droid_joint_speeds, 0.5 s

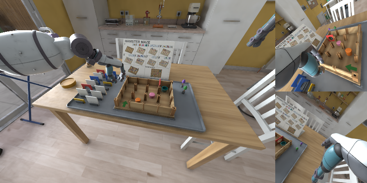R joints 128 67 -56 113 -102 95 -138, 693 -350 368, 0 0 -100, 100 0 0, 119, tips 21 -14 152, 30 130 154, 6 130 155. L joints 130 68 -92 115 89 -50 5, 716 239 134, 4 -5 -100, -73 68 -6, 13, tips 21 -41 153, 30 -75 155, 6 -75 154. Torso joints 271. Base. Head 12 42. Camera 262 17 476, 73 15 -67, 21 -98 0

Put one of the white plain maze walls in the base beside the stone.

[0.00, 0.00, 0.00, 0.00, 0.00, 0.00, 0.00, 0.00, 0.000, 0.000, 0.000, 0.000, 0.000, 0.000, 0.000, 0.000, 0.000, -0.05, 0.43, 0.08, 0.20, -0.38, -0.13, 0.59, 0.89, 0.000, 0.000, 0.000, 0.000, 0.000, 0.000, 0.000, 0.000, 0.000, 0.000, 0.000, 0.000, 0.000, 0.00, 0.00]
